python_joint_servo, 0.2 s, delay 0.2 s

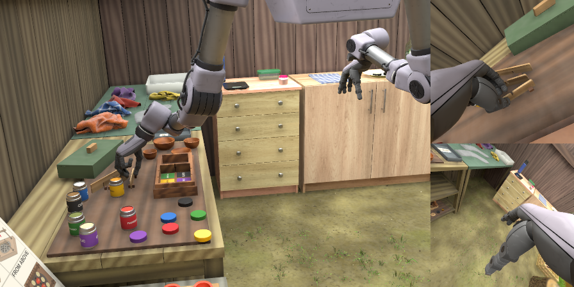R joints -9 16 120 11 -74 9, 430 -330 245, 0 0 -100, 100 0 0, 96, tips 15 -12 123, 26 105 124, 5 106 125, -16 106 122, -40 102 103. L joints 10 12 58 -28 -63 90, 443 481 56, 0 0 -100, -18 -98 0, 14, tips 15 -32 124, 22 -61 125, 5 -61 125, -11 -40 66, -27 -37 60. Torso joints 661. Base. Camera -983 544 600, 92 -23 -31, -26 -96 -5
right.servo_j([-0.150, 0.283, 2.103, 0.200, -1.291, 0.150])
right.gripper.move(0.096)
right.move_thumb(0.015, -0.012, 0.123)
right.move_index(0.026, 0.105, 0.124)
right.move_middle(0.005, 0.106, 0.125)
right.move_ring(-0.016, 0.106, 0.122)
right.move_little(-0.040, 0.102, 0.103)
left.servo_j([0.172, 0.205, 1.007, -0.484, -1.096, 1.573])
left.gripper.move(0.014)
left.move_thumb(0.015, -0.032, 0.124)
left.move_index(0.022, -0.061, 0.125)
left.move_middle(0.005, -0.061, 0.125)
left.move_ring(-0.011, -0.040, 0.066)
left.move_little(-0.027, -0.037, 0.060)
torso.move(0.661)
base.move(0.000, 0.000, 0.000)

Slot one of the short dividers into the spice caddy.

left.servo_j([0.195, 0.199, 0.922, -0.510, -1.041, 1.608])
left.gripper.move(0.003)
left.move_thumb(0.015, -0.038, 0.124)
left.move_index(0.021, -0.055, 0.125)
left.move_middle(0.005, -0.054, 0.125)
left.move_ring(-0.011, -0.040, 0.067)
left.move_little(-0.027, -0.038, 0.060)
